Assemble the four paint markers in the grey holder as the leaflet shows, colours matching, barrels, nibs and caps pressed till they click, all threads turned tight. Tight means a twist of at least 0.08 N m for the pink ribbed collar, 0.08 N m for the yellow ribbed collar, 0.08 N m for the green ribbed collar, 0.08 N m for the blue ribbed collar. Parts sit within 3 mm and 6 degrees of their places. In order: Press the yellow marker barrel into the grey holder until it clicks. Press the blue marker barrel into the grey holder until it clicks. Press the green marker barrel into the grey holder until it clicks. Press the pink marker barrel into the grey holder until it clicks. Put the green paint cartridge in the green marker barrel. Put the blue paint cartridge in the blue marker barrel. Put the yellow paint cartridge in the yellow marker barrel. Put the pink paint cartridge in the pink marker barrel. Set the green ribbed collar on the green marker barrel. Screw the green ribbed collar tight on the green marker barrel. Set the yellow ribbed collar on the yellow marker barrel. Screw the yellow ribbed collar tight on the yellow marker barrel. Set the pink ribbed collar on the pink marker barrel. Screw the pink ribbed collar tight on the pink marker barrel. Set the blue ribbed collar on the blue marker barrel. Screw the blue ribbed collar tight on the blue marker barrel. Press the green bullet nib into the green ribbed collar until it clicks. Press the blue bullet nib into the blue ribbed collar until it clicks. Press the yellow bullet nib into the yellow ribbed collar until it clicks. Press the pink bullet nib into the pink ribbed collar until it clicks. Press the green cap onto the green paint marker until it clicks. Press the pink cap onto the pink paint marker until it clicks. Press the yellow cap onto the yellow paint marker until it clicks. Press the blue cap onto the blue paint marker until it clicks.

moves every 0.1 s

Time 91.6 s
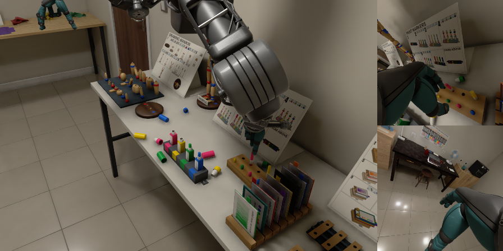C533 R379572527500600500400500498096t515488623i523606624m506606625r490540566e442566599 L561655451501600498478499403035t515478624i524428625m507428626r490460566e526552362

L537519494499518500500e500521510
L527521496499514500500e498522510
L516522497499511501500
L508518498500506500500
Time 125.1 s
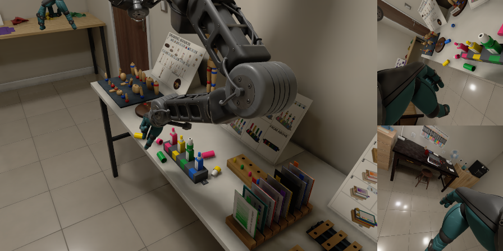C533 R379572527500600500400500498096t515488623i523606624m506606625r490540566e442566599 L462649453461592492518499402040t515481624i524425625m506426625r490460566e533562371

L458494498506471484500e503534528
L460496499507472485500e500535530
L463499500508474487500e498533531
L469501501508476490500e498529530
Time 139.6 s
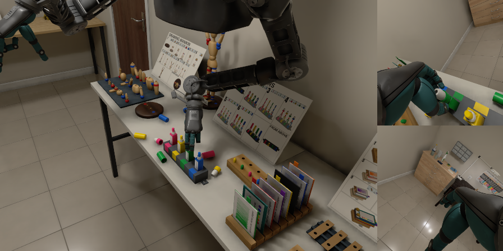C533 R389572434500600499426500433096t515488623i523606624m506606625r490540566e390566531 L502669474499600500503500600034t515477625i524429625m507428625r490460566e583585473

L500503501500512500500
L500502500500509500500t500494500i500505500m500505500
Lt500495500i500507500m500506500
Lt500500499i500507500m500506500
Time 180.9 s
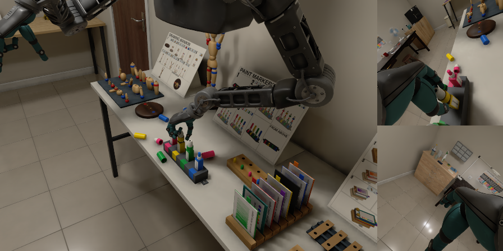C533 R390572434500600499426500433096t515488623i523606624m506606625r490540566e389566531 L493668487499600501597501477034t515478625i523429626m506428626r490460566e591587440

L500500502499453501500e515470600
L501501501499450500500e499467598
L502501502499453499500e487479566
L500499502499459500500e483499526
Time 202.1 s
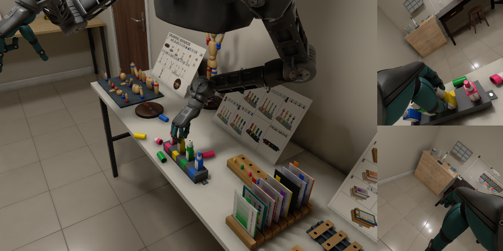C533 R389572434500600499426500433096t515488623i523606624m506606625r490540566e390566531 L493670488499600500574501567022t515472625i524435625m507436626r490460566e588585468

L499500500500501500500i500505500m500501500
L500500501500507500500i500505500
L500500501500516500500t501491498i500502499m499504498r500500499
L500500500500525500500t502484496i499505498m499509497r500500497
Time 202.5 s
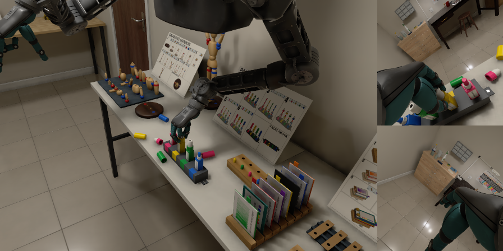C533 R389572434500600499426500433096t515488623i523606624m506606625r490540566e389566531 L493670488499600500584501554020t515472625i524438626m506437625r490460565e589585464

L501501499500533500500t501483495i499505498e507506459
L500500499500540500500i499507498r500500497
L499500499500545500500t501483495i499508498m500509497r500500497e494510435
L499500499500548500500t501482494i498509497m500510496
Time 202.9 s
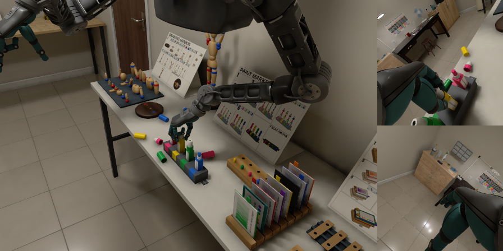C533 R390572434500600500426500433096t515488623i523606624m506606625r490540566e389566531 L493670488499600499600501494018t515471624i524438625m506437626r490460561e589588442

L499500499501548500500t501480494i498510497m500511496r500500497
L499500500501545499500
L500501499501543499500r500499497
L500501499500543499500e457501454
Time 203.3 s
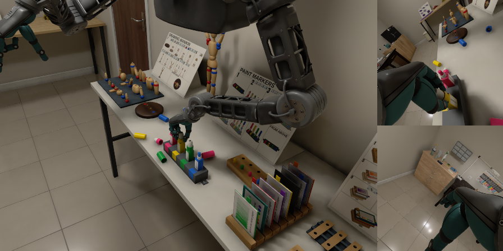C533 R389572434500600500426500433096t515488623i523606624m506606625r490540566e389566531 L494671488499600499574500433017t516471625i524438625m506438626r490459558e573591413

L500501499500543499500e455500464
L500501500501544499500r500499498
L499501498501547499500
L499501498500545499500
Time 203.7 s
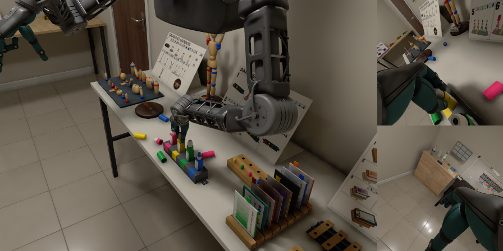C533 R389572434500600500426500433096t515488623i523606624m506606625r490540566e389566531 L494671488498600500516500401017t516471625i524438625m506438626r490458556e549590398

L499501499500539499500e442493489
L499501499500532499500
L499500499500525499500
L499500499499520499500
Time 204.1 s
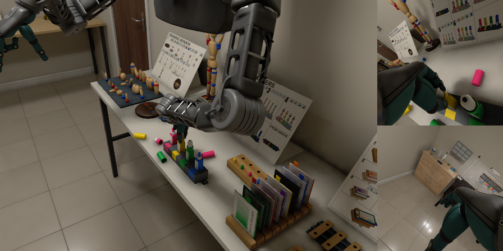C533 R389572435500600500426500433096t515488623i523606624m506606625r490540566e389566531 L494671488499600501472500404017t515471625i524438625m506438626r490458556e529588395

L499501499499519499500
L498501499500519499500
L498500499500518500500t500482494i498508497m500509496r500499500
L499500500499518500500t500480493i498509496m499510495
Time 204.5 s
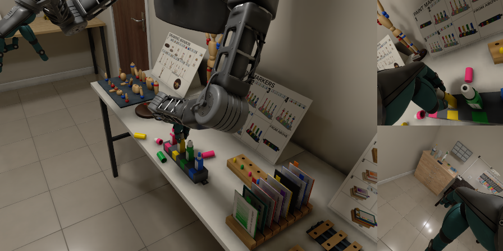C533 R390572434500600500426500433096t515488623i523606624m506606625r490540566e389566531 L494671488499600501447500415018t516470624i524438625m507438626r490457556e520587398

L499501500499519500500
L498501500499519500500i499510497
L498500500499518500500t499480494m500510496
L499500500500518500500
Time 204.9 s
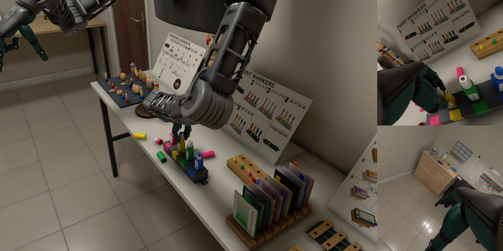C533 R390572434500600500426500433096t515488623i523606624m506606625r490540566e389566531 L494671488499600500425500433017t517470624i524437625m505438625r490457556e511586402

L499500500500518500500
L499500500499516500500
L499500500499511500500t496481493
L499500500500507500500
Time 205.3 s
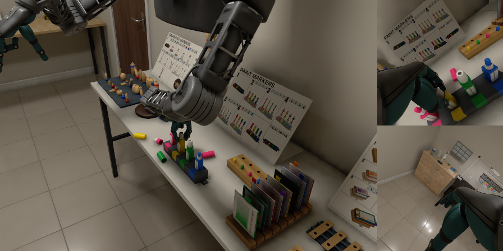C533 R390572434500600500426500433096t515488623i523606624m506606625r490540566e389566531 L494671488499600500413499450017t518470624i524437625m505438625r490457556e506586406

L499500500500506500500
L499500500500507500500
L499500500500507500500t494481494
L499500500500506500500e499502506
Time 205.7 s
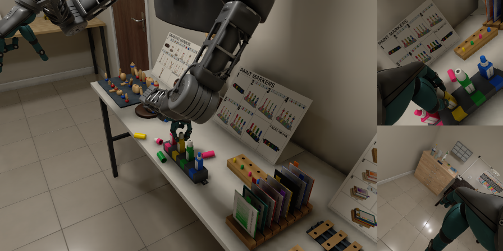C533 R390572434500600500426500433096t515488623i523606624m506606625r490540566e389566531 L494671488499600500409500458017t518470624i524437625m505438625r490457556e504585408

L499500500500506500500
L499500500499506500500t493481493i498511496e500503506
L499500499499507500500
L500500499500507500500
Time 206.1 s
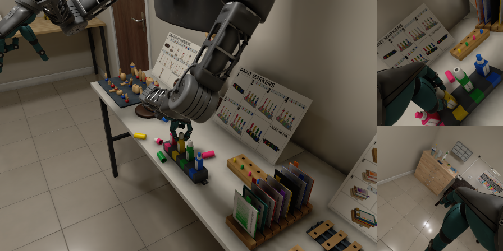C533 R390572435500600500426500433096t515488623i523606624m506606625r490540566e390566531 L494671488500600500406500467017t515469624i524437625m505438625r490457556e504587410

L500500499500506500500
L500500499500509500500
L499500500500514500500e493501511
L499500500500515500500e496503512
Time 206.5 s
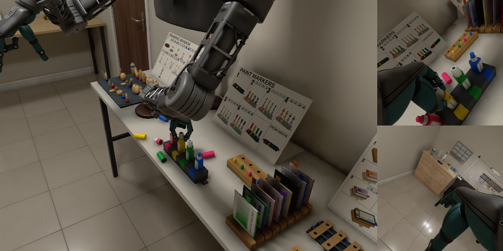C533 R390572435500600500426500433096t515488623i523606624m506606625r490540566e389566531 L494671488500600501402500482017t515469624i524437625m505438625r490457556e501587413

L499500499499511500500
L500500499500499500500
hold
L500500499
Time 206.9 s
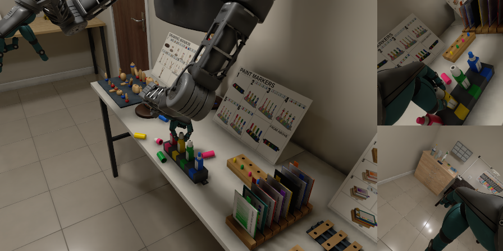C533 R390572434500600499426500433096t515488623i523606624m506606625r490540566e389566531 L494671488500600501401500483017t514469624i524437625m505438625r490457556e502587414

hold
Lt496482494i497513496m501509497
Rt500502501i500497501m500498500 Lt497484495i498512496m500508497
R501501501500497500500t500512501i500485501m500488500 L499500499500501500500t498493498i499505499m500504499
R502502502500493500500t500511501 L499500499500502500500t500501500i501500500m499500500
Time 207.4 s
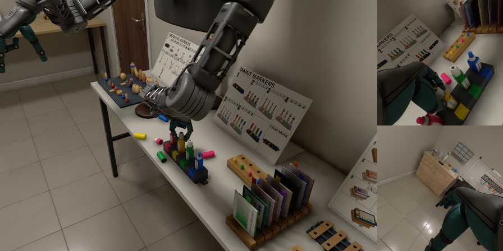C533 R390573435500600500429500430087t515495624i523595626m506599625r490540566e390566531 L494671488500600501401500484018t515470624i524436626m505438626r490457556e502587414

R505506505500488501500t500513501i501489500m500488500 Lt500502500i500497500m500497500
R508511509500484501500t500512500i501490500m500488500 Lt500504500i500496500m500495500
R514518514501480501500t500512500i500489500m500488500 L500495500t500511500i500490500m501488500r500501503
R518522518501476501500t500507500i500496500m500493500 L500488500500499500500t500509500i500492500m501488499r500502506
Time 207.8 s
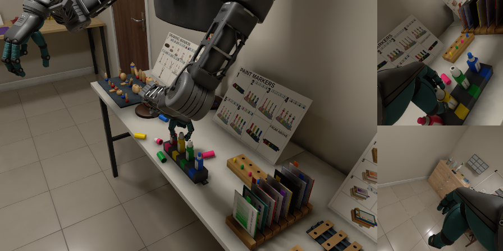C533 R395579439498600500450499414058t515510625i524582626m506584625r490540566e390567541 L493670488500600501401500485034t515477624i524428626m505429626r490458557e501587414

R522527522500473501500t500511499i499495499m500494499r500500499 L501481500m501492500r500503507
R524531526500472501500t500503500i500498500m500496500r500500501 L501476501500498500500i499499500m501499500r500502506
R526534528500471501500t500502500m500498500r500500501 L504475500500492500500r500501504
R527535528500470501500t501515498i500491499m500491499r500500498 L508477497500484500500
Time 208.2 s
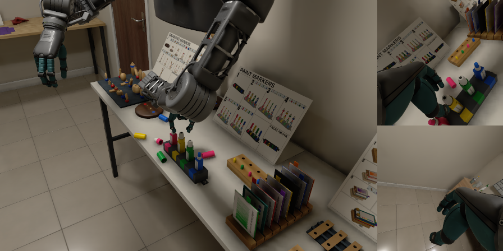C533 R405592451495600499491499400050t515515624i524579625m506580625r490540566e393564560 L495659488499600501403500476040t514481624i524426626m506425625r490460565e502585409

R528535528500470501500t500499500i500499500m500499500r500500499 L517481493500475500500e526496469
R528535528500471502500t500497500i500502500 L524485490500469500500r500500501
R527536528499472502500r500500501 L530489487500465500500
R527537529500472501500i500502500r500500501 L534492487500463500500
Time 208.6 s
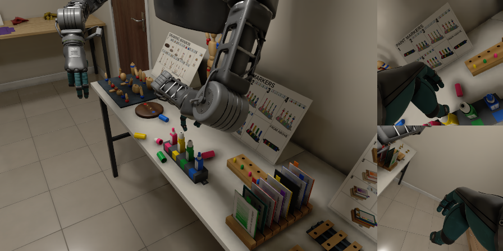C533 R418608463493600496534499406049t515515624i524579625m506579625r490540565e396557575 L506653483499600500426499433040t515481624i524426626m507426625r490460566e519583394

R527537529500471501500 L536495487500462500500
R527537529499471501500 L536497486501462500500
R528537529499472501500 L538499485501462500500
R527537528500472501500 L538500485500463500500
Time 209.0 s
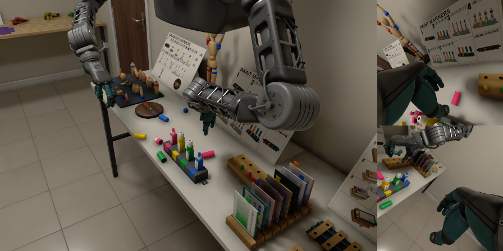C533 R428622474494600492567499426049t515515624i524579625m506579625r490540566e399554580 L519652477499600501468500405040t515481624i524426626m507426625r490460566e552576382

R527538528500472502500 L538502485500463500500
R527537528499471501500 L537503485500463500500
R525535527499473501500 L535503487500465500500
R522532523499476501500 L531503488500469501500
